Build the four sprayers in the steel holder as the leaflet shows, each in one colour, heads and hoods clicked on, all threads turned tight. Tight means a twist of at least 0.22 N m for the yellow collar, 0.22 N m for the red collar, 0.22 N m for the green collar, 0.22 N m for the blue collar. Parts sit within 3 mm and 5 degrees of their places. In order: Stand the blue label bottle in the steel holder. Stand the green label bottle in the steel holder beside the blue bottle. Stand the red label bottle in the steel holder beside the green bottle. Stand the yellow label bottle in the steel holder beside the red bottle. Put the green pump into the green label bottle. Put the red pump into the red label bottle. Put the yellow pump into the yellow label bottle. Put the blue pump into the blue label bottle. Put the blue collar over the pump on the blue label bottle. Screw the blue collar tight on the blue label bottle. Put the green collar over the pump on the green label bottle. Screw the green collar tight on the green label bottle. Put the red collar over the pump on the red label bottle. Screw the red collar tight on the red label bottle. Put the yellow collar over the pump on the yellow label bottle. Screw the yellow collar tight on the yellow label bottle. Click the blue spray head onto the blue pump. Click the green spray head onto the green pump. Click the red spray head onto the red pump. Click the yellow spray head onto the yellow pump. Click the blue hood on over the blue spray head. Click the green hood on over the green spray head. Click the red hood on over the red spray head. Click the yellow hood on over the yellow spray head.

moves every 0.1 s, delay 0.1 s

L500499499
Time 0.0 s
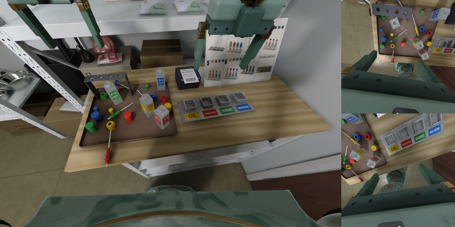C556 R532543314500600500600500502110e598500289 L440534324500600501600500503110e391496273 E499556

B500497495
R500499499 B501490483
B502482467
B503474452
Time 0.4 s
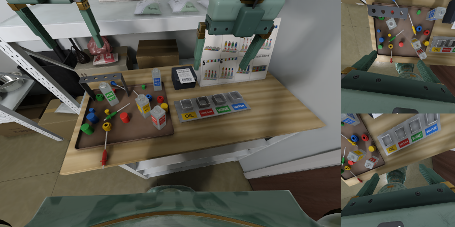C556 R532543314500600501600500502110e597500290 L440534324500600501600500503110e391496271 E499556

B504467442
B503464436
B503464434
L500499498 B503465438
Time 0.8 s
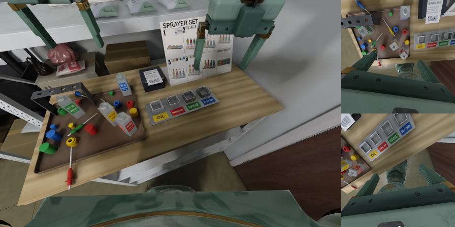C556 R532543314500600500600500502110e594500290 L440534324500600501600500503110e388496269 E499556

B503470446
B503476458
B502485473
hold
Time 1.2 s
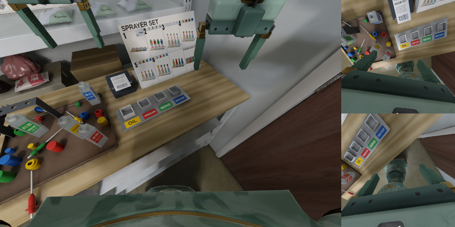C556 R531543314499600500600501502110e596500289 L440534324499600501600501503110e389496271 E499556

hold
hold
hold
hold
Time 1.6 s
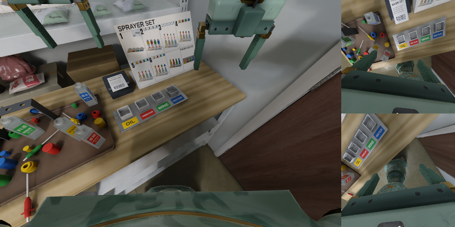C556 R532543314500600500600500502110e599500289 L440534324500600501600500503110e392496273 E499556

hold
hold
R500503498 L494503498500498500500
R502507497 L487507495500496500500
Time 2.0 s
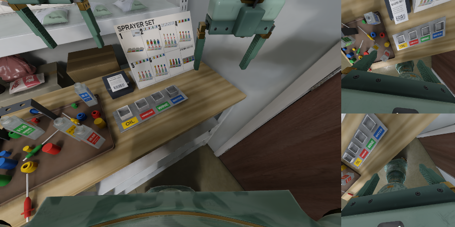C556 R532543314500600501600500502110e598500288 L439535324500600501600500503110e392496273 E499556

R503512496 L476513492500494500500
R504517495 L466518490500491500500
R505522493 L457524487500489500500
R506524492 L452527485500487500500
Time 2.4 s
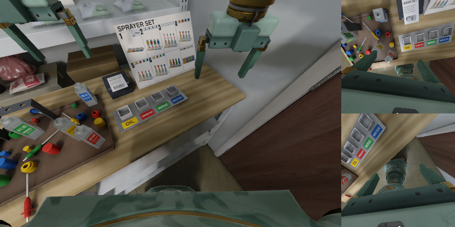C556 R533550313500600501600500503110e600504289 L427542320500600501599500515110e383500267 E499556

R506526492 L450528484499486500500
R507525492 L451527484499487500500
R506523493 L456525486500488500500
R505519494 L463521489500490501500
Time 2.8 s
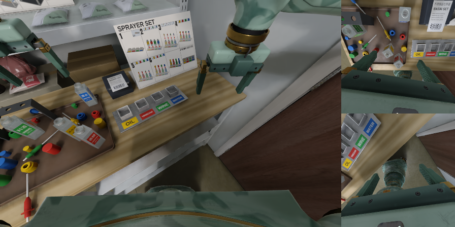C556 R536561309500600501600500502110e605510289 L405554313501600501594499535110e371513254 E499556

R504514495 L473515492499493501500
R502508497 L483509495499495500500
R501503498 L492503497
L498500499
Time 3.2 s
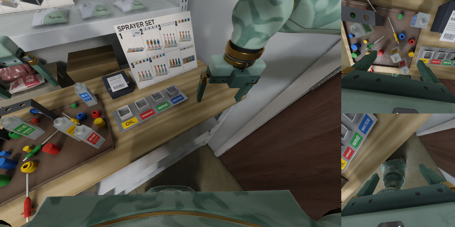C556 R537567308500600501600500502110e607514289 L395561310501600500590499544110e366520246 E499556

R500500500
hold
hold
hold
R501499499
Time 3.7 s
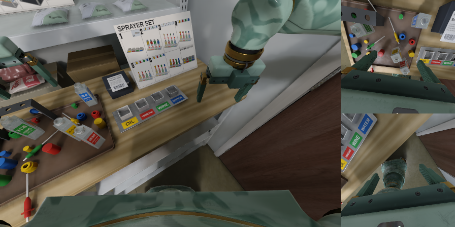C556 R537567308500600500600500502110e607514289 L395561310500600500590500544110e366520246 E499556

L501499499
hold
R500499499
hold
hold
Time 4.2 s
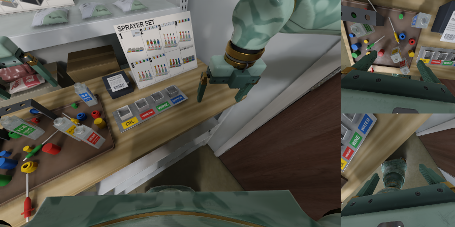C556 R537567308500600501600500502110e607514289 L395560310500600500590500544110e366520246 E499556

E509502
E531507
E558513
E572517
E564515
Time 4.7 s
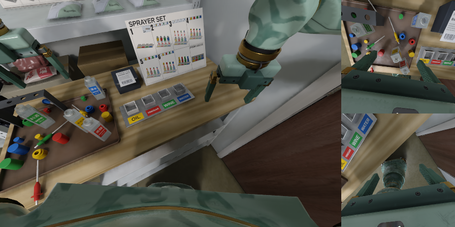C557 R546566304500600501600500491110e613513277 L404560322500600500594500534110e368520261 E505557

E540509
hold
hold
hold
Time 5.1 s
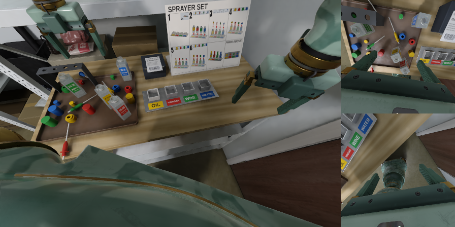C560 R561565293500600501595500470110e621512252 L427559341500600500599500513110e378519290 E518560

hold
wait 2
L502502504
L505505511501500500460
R500500500499500500500 L510509520501499500460
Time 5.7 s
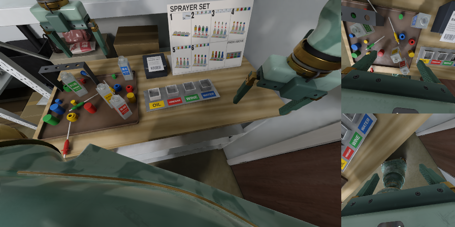C560 R561565292500600501595500469110e621512251 L428559343500600500599500512110e379519291 E518560

L514512529500498500460
L518516539500498500485
L521520544501498500500
L520523541
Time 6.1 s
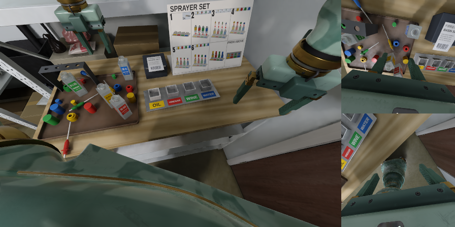C560 R561565292500600500595500469110e620512252 L433565355500600499599500514057e387517301 E518560

L517523535502498499500
L511521524
L506518513501499500500
L503511506
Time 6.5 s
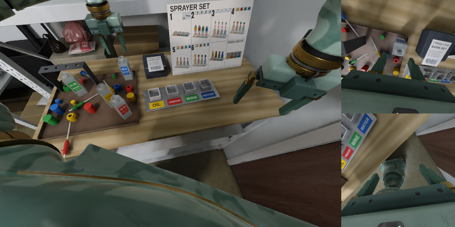C560 R561565292500600500595500469110e620512251 L440575370500600500599500517057e399519311 E518560

L501506502
hold
L500500499
hold
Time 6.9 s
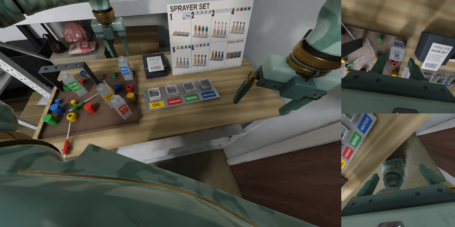C560 R561565292500600500595500469110e620512251 L441578372500600500599500517057e401520312 E518560

hold
hold
L498504498
L497510497500501500500
L498520498
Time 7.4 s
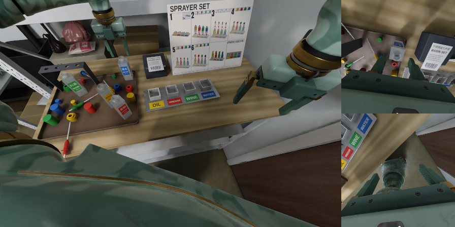C560 R561565292500600500595500469110e620512251 L441579372500600501599500517057e400521312 E518560

L500526499
L500523499
L499516499
L500510499
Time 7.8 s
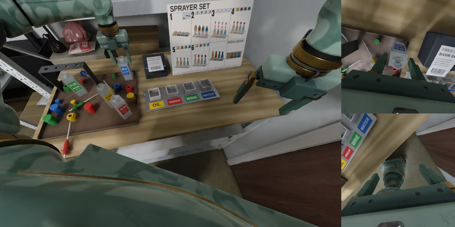C560 R561565292500600500595500469110e620512251 L440589371500600500599500516057e400525312 E518560

L500506499
L500502500
hold
hold
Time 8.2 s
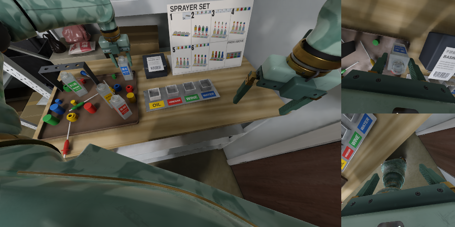C560 R561565292500600500595500469110e620512251 L440592371500600500599500516057e400527313 E518560

L500499499500500500479
hold
hold
hold
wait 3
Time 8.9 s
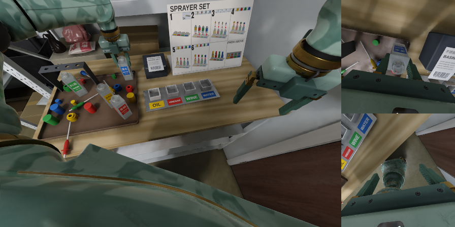C560 R561565292500600500595500469110e620512251 L440592371500600500599500516044e400527313 E518560

hold
L500496500
L501491499500500500490
L504484496
L509480492
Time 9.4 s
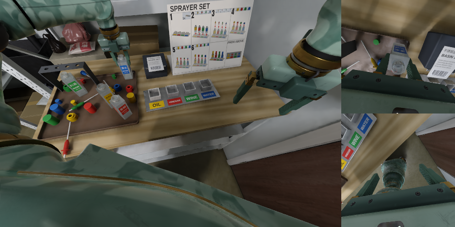C560 R561565292500600500595500469110e620512251 L441590371500600500599500516043e400526313 E518560

L522483482e502486499
L535488473500499500500
L543491467
L548493465499499500500
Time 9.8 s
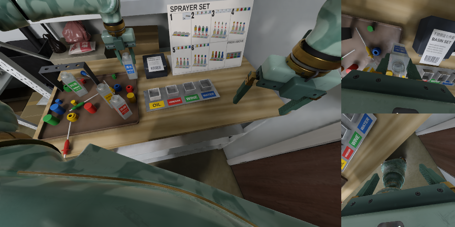C560 R561565293500600500595500469110e620512252 L453583363500600501598500517043e400521312 E518560

L551494466
L552496468499499499500
L554496471499498499500
L556496474
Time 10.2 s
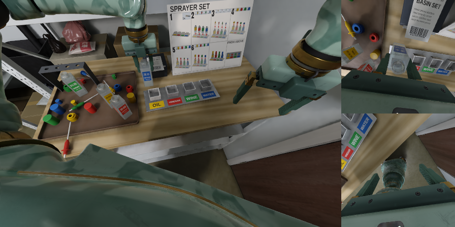C560 R561565293500600500595500469110e620512252 L475581349500600501598500519043e410516316 E518560

L558498479
L559498485500499499500
L560499492
L561499499500499499500
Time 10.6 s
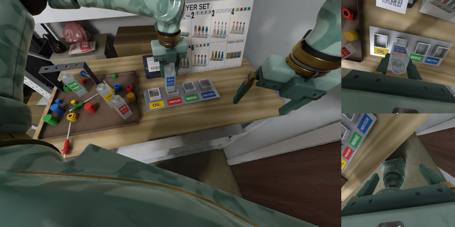C560 R561565293500600500595500469110e620512252 L501580341500600500598500521043e430512322 E518560

L561500508
L560501515500499499500
L556502521
L551503524501499499500
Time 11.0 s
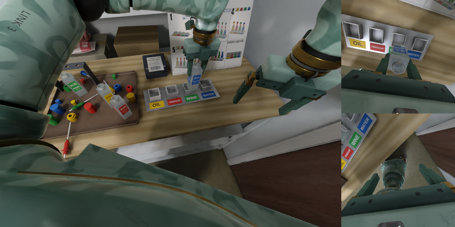C560 R561565293500600500595500469110e620512252 L528580345500600498598501522043e457515322 E518560

L539503522
L526503516
L514503510
L506503506
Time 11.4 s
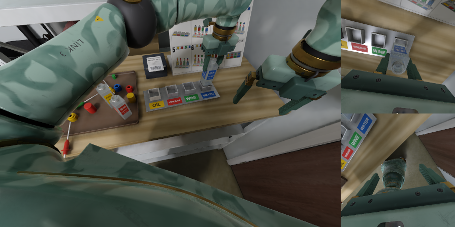C560 R561565293500600500595500469110e620512252 L543582353500600499597500523043e482524314 E518560

L502502503
hold
hold
hold
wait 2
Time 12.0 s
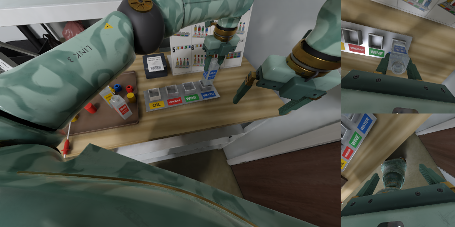C560 R561565293500600500595500469110e620512252 L544583355500600499597500523043e486526312 E518560

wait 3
L499503501500499499500
L497506502500498499500
L498510501
L499512500
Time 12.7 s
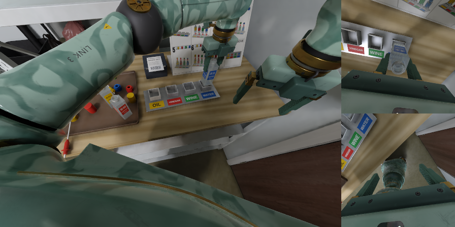C560 R561565293500600500595500469110e620512252 L543584355501600499597499524043e484527313 E518560

L500512500
L500511500
L500509500
L500506500
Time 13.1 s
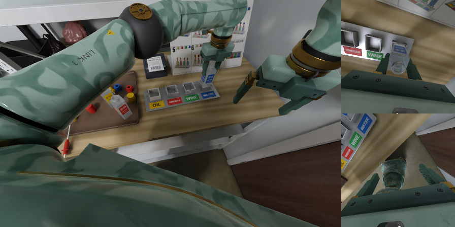C560 R561565293500600500595500469110e620512252 L543590355501600499597499524043e485530313 E518560

hold
hold
hold
L500500500
hold
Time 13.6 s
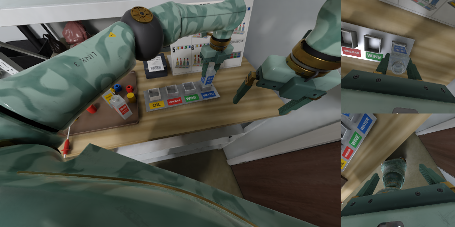C560 R561565293500600500595500469110e620512252 L543591355501600499597499524043e485531313 E518560

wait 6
L500499500500500500515
hold
hold
L500496499
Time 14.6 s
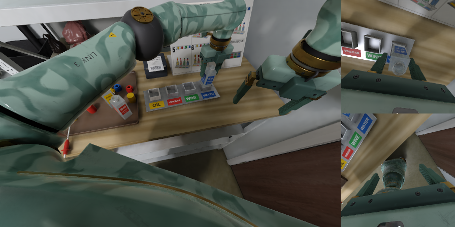C560 R561565293500600500595500469110e620512251 L543591355501600499597500524058e485531313 E518560

L500490499
L499477499
L497463500
L486460499501498500500
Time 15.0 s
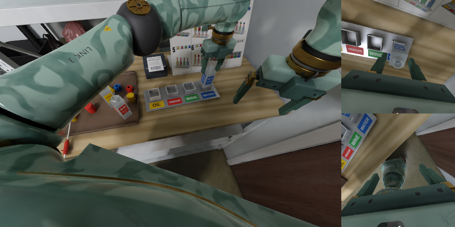C560 R561565293500600500595500469110e620512251 L543584355501600499597499524058e484528313 E518560

L470466497503497501500e456475520
L457474495503496501500e444474520
L446481495503495501500e438475516
L440486493503495502500
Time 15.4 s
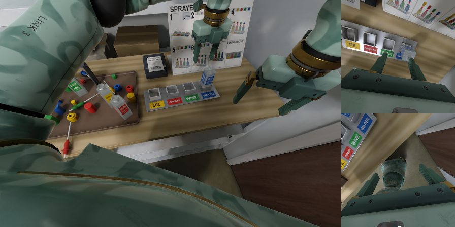C560 R561565293500600500595500469110e621513251 L529570354500600504596499529058e468516319 E518560

L438491493503495502500
L437494493502494502500
L436496493502494503500
L437498493503494503500
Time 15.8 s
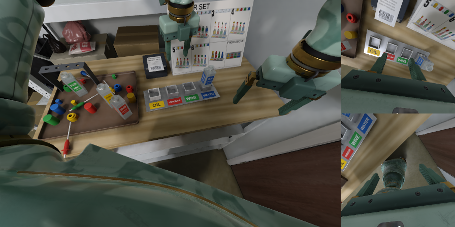C560 R561565293500600500595500469110e621512251 L502566351498599510593498537058e439509321 E518560

L437499493503495502500
L437500493502495502500
L436502494503494503500
L436502494503494503500
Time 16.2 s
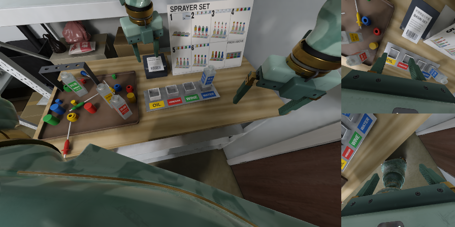C560 R561565293500600500595500469110e621513251 L474566348495599515590498544058e413508315 E518560

L437503493503495503500
L437504494503495503500
L437505494503494503500
L437506494503494504500
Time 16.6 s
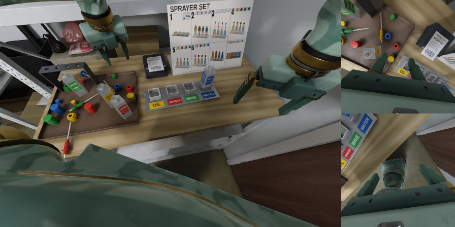C560 R561565293500600500595500469110e621513252 L446567345490597520586498551058e390513303 E518560

L437506494503495504500
L437507494503495503500
L437508495503494503500
L437509495503494504500
